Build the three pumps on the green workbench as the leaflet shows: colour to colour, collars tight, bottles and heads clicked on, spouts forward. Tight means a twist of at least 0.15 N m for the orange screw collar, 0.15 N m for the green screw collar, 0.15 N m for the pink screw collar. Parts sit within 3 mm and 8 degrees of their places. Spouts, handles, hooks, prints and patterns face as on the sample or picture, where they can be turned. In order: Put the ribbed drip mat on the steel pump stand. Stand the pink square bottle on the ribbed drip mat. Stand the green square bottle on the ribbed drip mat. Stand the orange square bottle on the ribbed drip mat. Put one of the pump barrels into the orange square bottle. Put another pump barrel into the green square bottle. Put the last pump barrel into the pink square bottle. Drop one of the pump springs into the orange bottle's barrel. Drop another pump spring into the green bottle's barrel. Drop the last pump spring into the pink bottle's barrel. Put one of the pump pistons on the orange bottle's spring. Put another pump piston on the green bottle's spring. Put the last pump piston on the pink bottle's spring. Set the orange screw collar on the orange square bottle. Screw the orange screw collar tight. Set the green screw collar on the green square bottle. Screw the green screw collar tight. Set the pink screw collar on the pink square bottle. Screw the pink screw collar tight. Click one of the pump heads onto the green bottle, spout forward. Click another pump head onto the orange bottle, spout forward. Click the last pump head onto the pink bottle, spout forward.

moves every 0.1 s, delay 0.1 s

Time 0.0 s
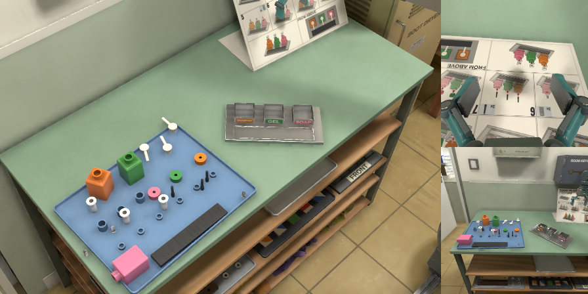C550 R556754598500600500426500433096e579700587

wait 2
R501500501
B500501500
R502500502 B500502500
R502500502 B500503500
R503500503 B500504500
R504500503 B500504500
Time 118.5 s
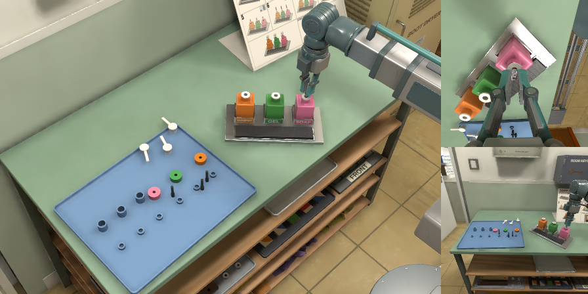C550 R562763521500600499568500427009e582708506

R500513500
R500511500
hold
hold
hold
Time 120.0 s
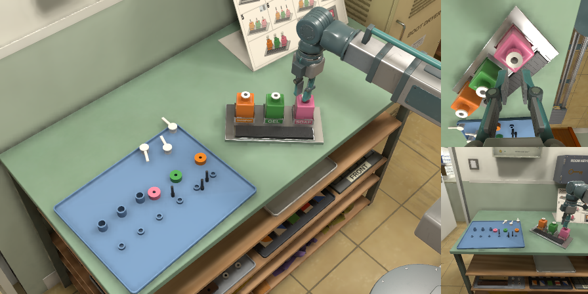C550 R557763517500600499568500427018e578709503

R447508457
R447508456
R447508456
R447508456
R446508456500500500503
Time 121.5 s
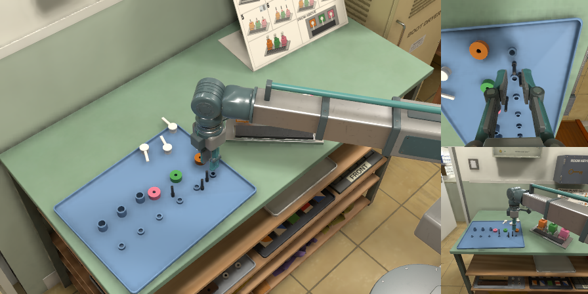C550 R494774465500600500568500426021e520717461

hold
hold
hold
R500508500
R500516500
R500523500
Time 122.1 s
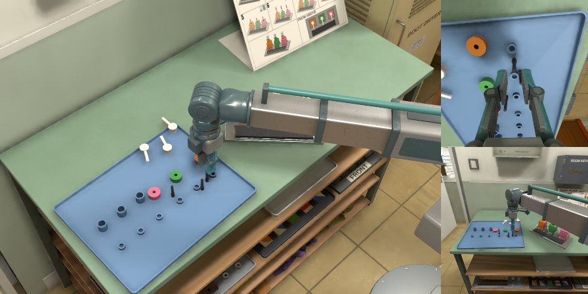C550 R493776464500600500568500426021e518719460

R500523500
R500517500
R500511500
hold
hold
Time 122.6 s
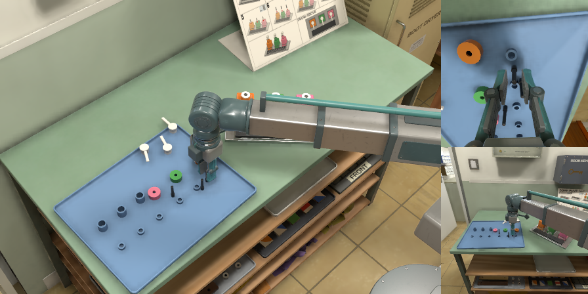C550 R493784464500600500568500426021e518726460

hold
R500500500500500500485
hold
hold
hold
hold
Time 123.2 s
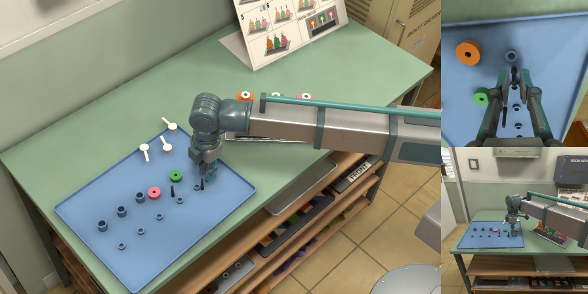C550 R493784464500600500568500426010e518726460

hold
R501494502
R502484505500500500497
R507476515
R514473531
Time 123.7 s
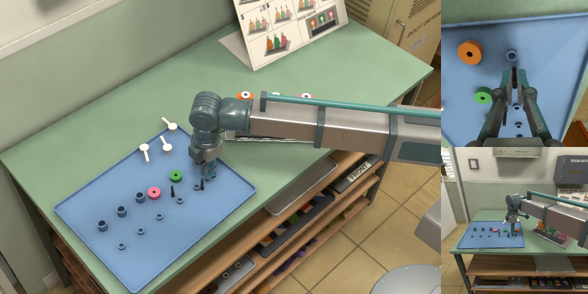C550 R494783465500600500568500426006e518725461

R521473545
R524473553
R526474556
R526474556
R526475557501500500500
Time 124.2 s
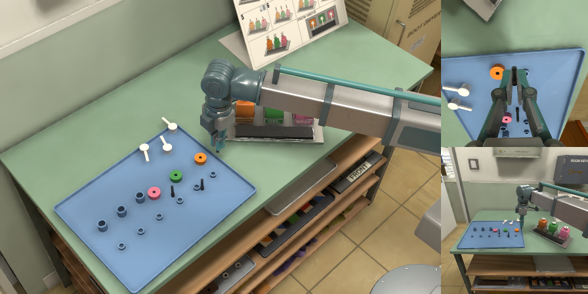C550 R501771482500600499568500426006e525715476

R526475556
R526475556
R525475556
R525476556
R524479554
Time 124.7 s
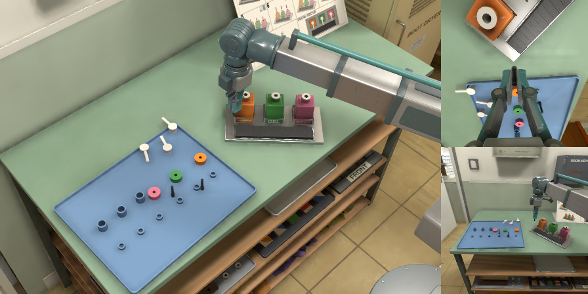C550 R512760506500600500568500427006e535706496

R520490544
R513504528
R506513513
hold
R500506501
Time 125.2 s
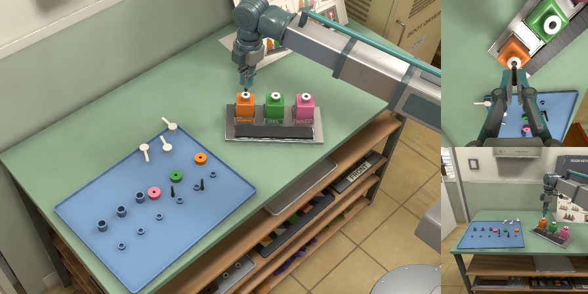C550 R520758522500600500568500426006e541704510

hold
hold
hold
R500501499499500500500
R500502499
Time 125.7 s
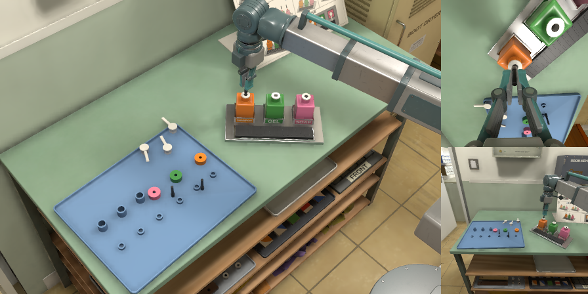C550 R520759523500600500568500426006e541705510

R500504499
R500504499
R500504499
R500505500
R500507500
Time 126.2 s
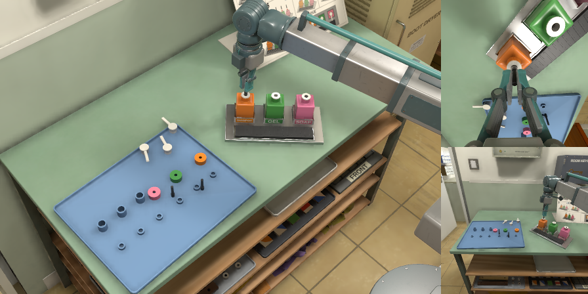C550 R520761522500600499568500426006e541706510

R500509500
R500511500
R500511500
R500508500
hold
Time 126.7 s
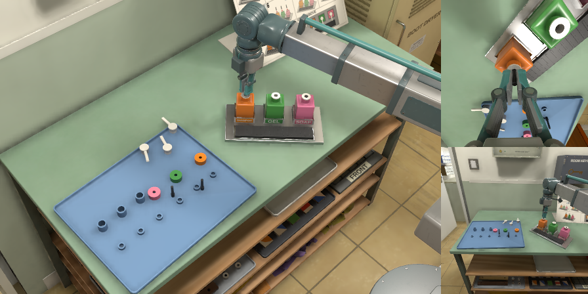C550 R520764522500600499568500426006e541709510

hold
R500502500
R500501500500500500511
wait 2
R500500500
R500497500
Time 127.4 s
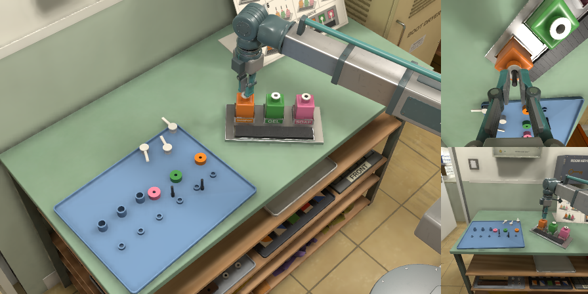C550 R520764522500600499568500426017e541709510

R500489500
R499479498
R495469490
R490467479
R484481465
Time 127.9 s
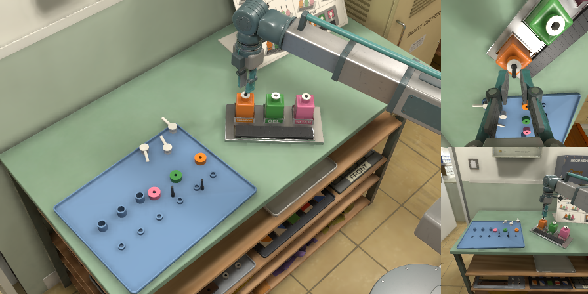C550 R519759521500600499568500426017e541704509

R479499454
R476514447
R475519444500500500503
R475520444
R475519443
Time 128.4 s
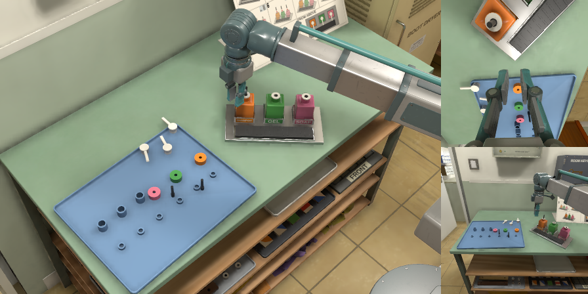C550 R510758501500600500568500426018e532705489

R474519444
R475520444
R475520444
R475519444
R474519444500500500500
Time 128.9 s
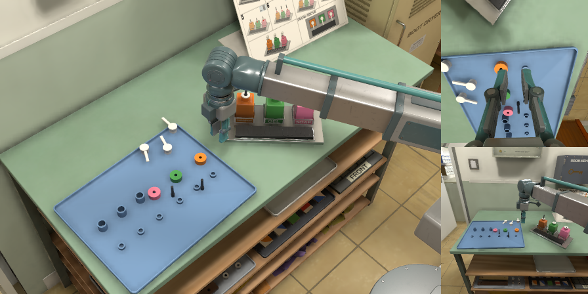C550 R499766477500600500568500426020e522712469

R476519446
R481519458
R487519471
R493514485
hold
